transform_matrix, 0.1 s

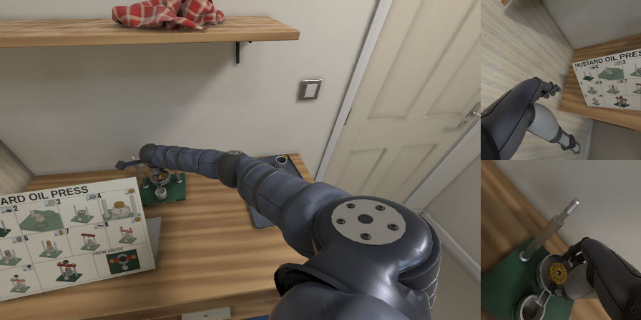R 757 -260 68, 1 -2 -100, 91 -41 2, 24, tips 14 21 125, 15 74 126, 6 45 63, -10 42 56, -22 42 51. L 556 253 428, 0 0 -100, -100 0 0, 96, tips 15 12 123, 21 -106 124, 4 -106 125, -13 -107 122, -28 -104 102. Base. Head -47 41. Camera 108 -61 668, 51 -55 -66, -73 -68 0
right matrix: 0.409 0.913 0.009 0.757 0.913 -0.408 -0.024 -0.260 -0.018 0.018 -1.000 0.068; gripper: 0.024; thumb: 0.014 0.021 0.125; index: 0.015 0.074 0.126; middle: 0.006 0.045 0.063; ring: -0.010 0.042 0.056; little: -0.022 0.042 0.051
left matrix: 0.000 -1.000 0.000 0.556 -1.000 0.000 -0.001 0.253 0.001 0.000 -1.000 0.428; gripper: 0.096; thumb: 0.015 0.012 0.123; index: 0.021 -0.106 0.124; middle: 0.004 -0.106 0.125; ring: -0.013 -0.107 0.122; little: -0.028 -0.104 0.102
base: 0.000 0.000 0.000
head: -0.821 0.716

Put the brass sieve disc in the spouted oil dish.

right matrix: 0.409 0.913 0.010 0.758 0.913 -0.408 -0.025 -0.260 -0.018 0.019 -1.000 0.079; gripper: 0.029; thumb: 0.014 0.017 0.125; index: 0.014 0.077 0.126; middle: 0.006 0.045 0.062; ring: -0.010 0.041 0.056
head: -0.819 0.715
